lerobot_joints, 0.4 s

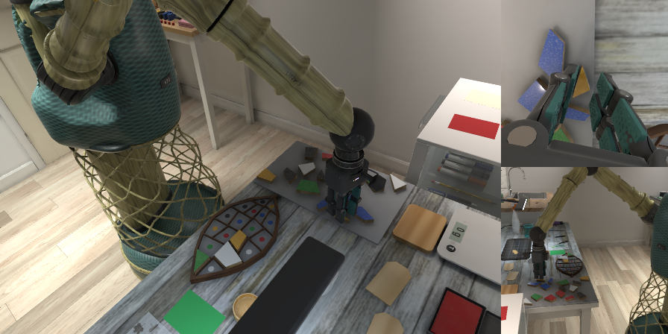R joints 130 15 12 91 -28 -43 54, 822 -257 51, 0 0 -100, -59 -81 0, 27. Torso joints 530. Camera 868 -811 668, -34 68 -65, 93 36 -10
{"j1.pos": 129.5, "j2.pos": 14.8, "j3.pos": 12.1, "j4.pos": 91.1, "j5.pos": -28.2, "j6.pos": -42.8, "j7.pos": 53.9, "grip.pos": 24, "t1.pos": 530.3}

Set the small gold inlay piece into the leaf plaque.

{"j1.pos": 128.3, "j2.pos": 14.5, "j3.pos": 11.9, "j4.pos": 91.0, "j5.pos": -28.2, "j6.pos": -41.5, "j7.pos": 53.9, "grip.pos": 24, "t1.pos": 530.3}
